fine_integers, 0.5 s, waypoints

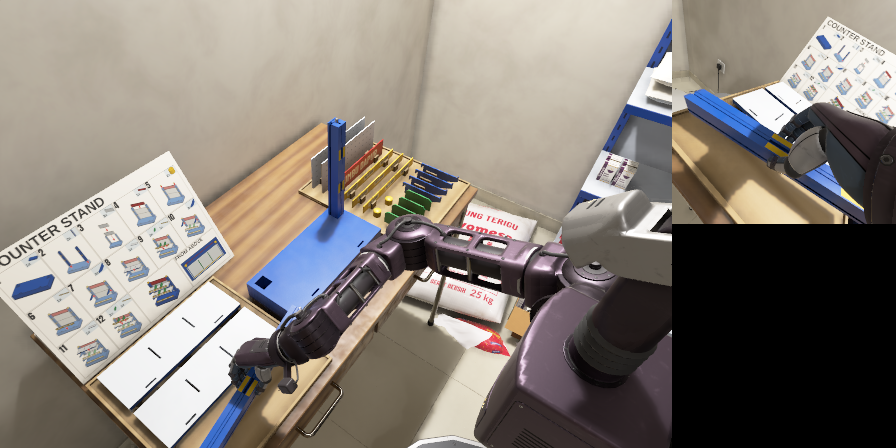R 477 182 85, 1 28 -96, 95 28 9, 23, tips 13 20 105, 18 56 105, 3 55 105, -10 54 102, -23 52 92. Base. Camera 137 368 873, 42 -55 -72, -79 -61 0
47731,18158,8517,-17549,-23815,-3502,2280,1345,2022,10458,1761,5607,10533,325,5516,10507,-1016,5380,10217,-2333,5210,9221,0,0,0

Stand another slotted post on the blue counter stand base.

55257,13337,13906,-12655,-30053,-782,817,1263,4228,9756,1727,4496,10223,310,4948,10298,-1024,5004,10090,-2291,5048,9192,-5,0,0
